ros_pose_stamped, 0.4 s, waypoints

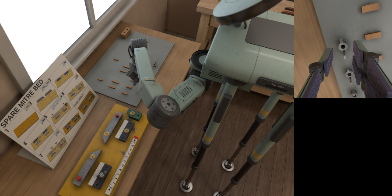R 523 54 67, 0 0 -100, 97 -23 0, 32. Base. Camera 160 802 1007, 24 -57 -79, -92 -40 1
pose: {position: {x: 0.5234, y: 0.0536, z: 0.0666}, orientation: {x: 0.784, y: 0.620, z: 0.001, w: 0.001}}
gripper: {position: 0.0321}
base: {forward: 0.0000, left: 0.0000, turn_left: 0.000}

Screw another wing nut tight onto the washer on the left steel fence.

pose: {position: {x: 0.5239, y: 0.0538, z: 0.0304}, orientation: {x: 0.787, y: 0.617, z: 0.001, w: 0.000}}
